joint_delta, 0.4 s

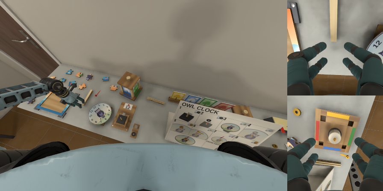R joints 102 134 -112 72 -94 75 -52, 27 -719 127, 0 1 -100, -99 14 0, 75, tips 18 -45 131, 19 45 131, -19 45 131, -19 -45 131. L joints 91 77 -126 94 -92 55 -87, 399 454 64, 0 0 -100, -23 -97 0, 33, tips 19 25 131, 19 -24 131, -19 -24 131, -19 25 131. Torso joints 786. Base. Head 0 60. Camera 117 -1 669, 50 0 -87, 0 -100 0

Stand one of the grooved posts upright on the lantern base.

R500500500500500500500501t500500500i500500500m500500500r500500500 L430437494424532426484489t500494500i500507499m500507499r500493499 B500500500
